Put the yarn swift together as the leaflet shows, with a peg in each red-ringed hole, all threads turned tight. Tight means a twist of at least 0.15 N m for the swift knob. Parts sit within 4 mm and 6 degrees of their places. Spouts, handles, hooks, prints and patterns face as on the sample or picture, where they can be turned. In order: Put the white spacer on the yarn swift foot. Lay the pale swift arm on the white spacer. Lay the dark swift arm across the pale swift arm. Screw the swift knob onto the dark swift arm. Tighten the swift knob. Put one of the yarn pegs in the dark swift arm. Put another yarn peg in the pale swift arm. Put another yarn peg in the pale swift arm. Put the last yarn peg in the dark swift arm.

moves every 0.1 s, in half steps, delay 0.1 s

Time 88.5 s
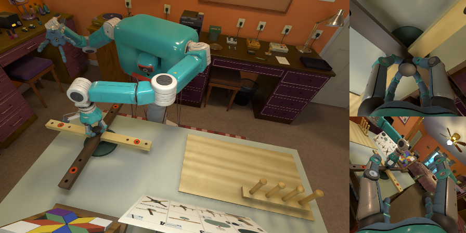C546 R366602445543507410410508457126t500427623i572500623m500572623r428500623e356646546 L422654367500600500409500540032t500522622i523500623m500477623r477500623e494602376

L500504500500610500500
L500504500502612499500
L500504500502610499500
L500504500500610500500
L500504500500610500500
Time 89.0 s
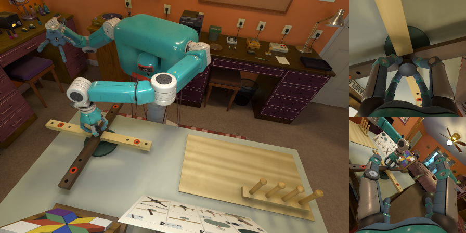C546 R366602445543507410410508457126t500427623i572500623m500572623r428500623e356646546 L422654367500600500488500599032t500522622i523500622m500477623r477500623e494601376

L500504500502610499500
L500504500502602499500
L500504500500594500500
L500504500500590500500
L500504500502586499500
